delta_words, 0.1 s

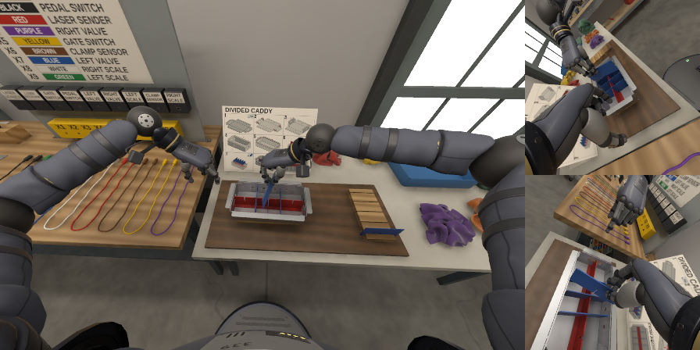R 30 444 380, -5 100 2, -93 -5 35, 0, tips 15 41 124, 24 53 125, 7 53 125, -10 43 56, -22 42 51. L -187 425 366, -1 100 0, -100 -1 7, 47, tips 15 -4 124, 15 -89 125, 7 -44 75, -10 -40 66, -21 -39 60. Base. Camera 1390, 0 74 68, 100 0 0

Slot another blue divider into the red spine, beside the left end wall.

R left 52 away 9 ccw 9t501511496i499494498m499494497r500500500l501499501 L up 1 open 1t500500500i500500500m500500500r500500500l500500500 B500500500
